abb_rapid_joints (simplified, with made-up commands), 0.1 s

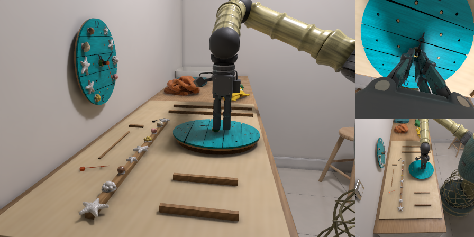R joints 121 40 64 123 -72 -73 -90, 593 -91 67, 0 1 -100, -27 -96 -1, 13. Torso joints 472. Base. Camera 775 709 317, -6 -96 -28, -100 6 -1
MoveAbsJ [121.2,40.0,63.7,122.7,-72.1,-73.3,-89.8], v10, fine, tool0;
g_MoveTo 13.3;
Set_torso [472.2];
Set_base [0.0,0.0,0.0];

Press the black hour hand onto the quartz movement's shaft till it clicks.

MoveAbsJ [121.1,40.0,63.7,122.5,-71.8,-73.4,-90.1], v10, fine, tool0;
g_MoveTo 26.1;
